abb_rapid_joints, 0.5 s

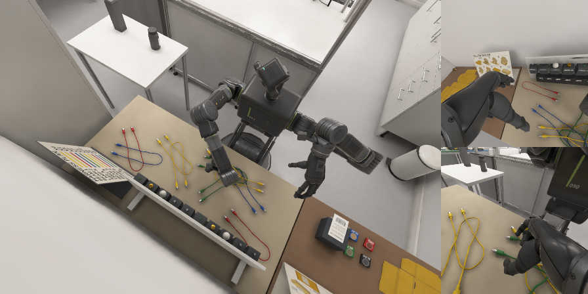R joints 125 0 -126 76 -48 112 54, 453 -113 71, 15 -51 -85, -96 -30 0, 40, tips 16 7 121, 16 82 115, 6 44 74, -10 40 66, -21 39 60. L joints 148 50 -83 100 -88 110 -93, 449 249 388, 16 -23 -96, -82 -57 0, 96, tips 15 12 123, 21 -106 124, 4 -106 125, -13 -107 122, -28 -104 102. Torso joints 174. Base. Camera 820 72 1105, -42 -16 -89, -51 85 9
T_ROB_R: MoveAbsJ [124.5,-0.3,-126.5,76.3,-47.9,111.7,53.6], vmax, fine, tool0;
T_ROB_R: g_MoveTo 40.4;
T_ROB_R: Set_thumb [15.5,7.2,120.6];
T_ROB_R: Set_index [15.6,81.6,115.4];
T_ROB_R: Set_middle [6.1,43.7,74.3];
T_ROB_R: Set_ring [-9.9,40.2,66.2];
T_ROB_R: Set_little [-21.0,39.4,59.9];
T_ROB_L: MoveAbsJ [148.3,49.9,-83.4,100.1,-87.9,109.8,-93.3], vmax, fine, tool0;
T_ROB_L: g_MoveTo 96.0;
T_ROB_L: Set_thumb [15.0,12.0,123.1];
T_ROB_L: Set_index [21.1,-105.6,124.2];
T_ROB_L: Set_middle [4.0,-106.2,125.3];
T_ROB_L: Set_ring [-12.5,-106.9,121.5];
T_ROB_L: Set_little [-28.1,-104.4,102.2];
Set_torso [174.3];
Set_base [0.0,0.0,0.0];

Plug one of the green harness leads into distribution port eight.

T_ROB_R: MoveAbsJ [122.1,0.8,-127.8,77.1,-50.3,109.2,53.3], vmax, fine, tool0;
T_ROB_R: g_MoveTo 18.7;
T_ROB_R: Set_thumb [16.6,23.6,105.5];
T_ROB_R: Set_index [17.8,65.5,105.8];
T_ROB_R: Set_middle [6.1,43.7,72.8];
T_ROB_R: Set_ring [-10.0,40.2,64.7];
T_ROB_R: Set_little [-21.0,39.4,58.4];
T_ROB_L: MoveAbsJ [148.3,50.0,-83.4,100.1,-87.8,109.7,-93.3], vmax, fine, tool0;
